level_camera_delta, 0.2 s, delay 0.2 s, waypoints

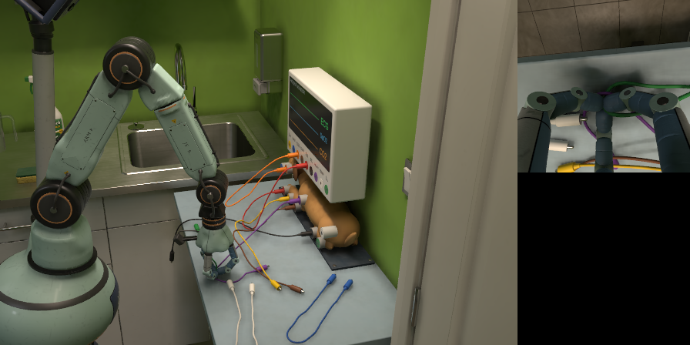R -116 873 1231, 0 100 0, 35 0 94, 1, tips 0 -9 134, 6 4 134, -8 5 132. Camera 887, 0 43 90, 100 1 0

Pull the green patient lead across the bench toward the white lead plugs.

R499500499500500500499t500508494i490494492m509494494
